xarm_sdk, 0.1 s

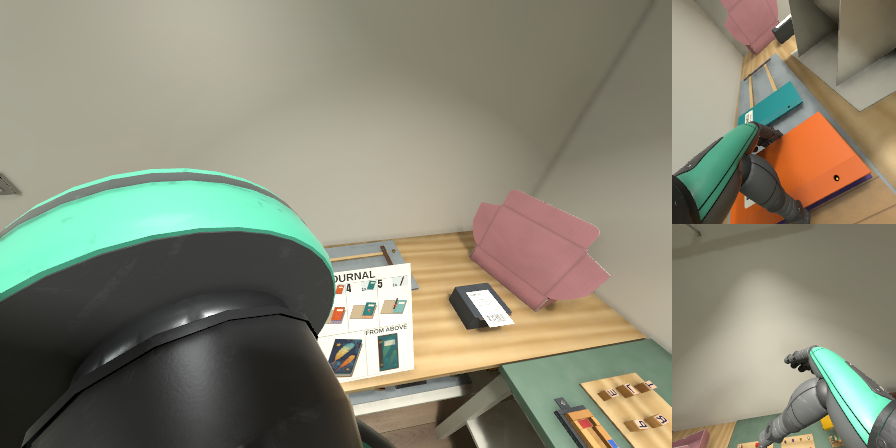R 379 -427 721, 67 43 -60, 67 -71 24, 96, tips 15 -12 123, 21 106 124, 4 106 125, -13 107 122, -28 104 102. L 62 653 39, 0 -4 -100, -94 34 -2, 96, tips 15 14 122, 21 -107 124, 4 -106 125, -12 -106 121, -28 -100 104. Base. Head 58 38. Camera 48 73 693, 42 67 -62, 85 -53 0
right.set_servo_cartesian([379.5, -426.6, 720.5, 158.2, -49.9, 60.5])
right.set_gripper_position(850)
right.move_thumb(14.9, -12.0, 123.1)
right.move_index(21.1, 105.6, 124.2)
right.move_middle(3.9, 106.3, 125.3)
right.move_ring(-12.5, 106.7, 121.6)
right.move_little(-28.1, 104.4, 102.2)
left.set_servo_cartesian([62.0, 653.4, 38.7, -179.1, -2.4, -109.8])
left.set_gripper_position(850)
left.move_thumb(15.3, 14.5, 122.1)
left.move_index(20.7, -107.1, 123.7)
left.move_middle(3.5, -106.3, 125.2)
left.move_ring(-11.9, -106.4, 120.9)
left.move_little(-28.0, -100.4, 103.9)
base.move(0.0, 0.0, 0.0)
head.move(57.9, 38.0)

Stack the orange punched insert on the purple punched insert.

right.set_servo_cartesian([379.6, -426.7, 720.4, 158.2, -49.9, 60.4])
left.set_servo_cartesian([61.8, 653.7, 33.5, -179.2, -2.4, -109.7])
left.set_gripper_position(807)
left.move_thumb(14.8, 3.8, 124.7)
left.move_index(21.0, -100.9, 125.8)
left.move_middle(3.6, -104.5, 125.4)
left.move_ring(-12.9, -104.4, 121.8)
left.move_little(-27.9, -101.1, 103.5)
base.move(0.1, -0.1, 0.0)
head.move(57.8, 37.9)
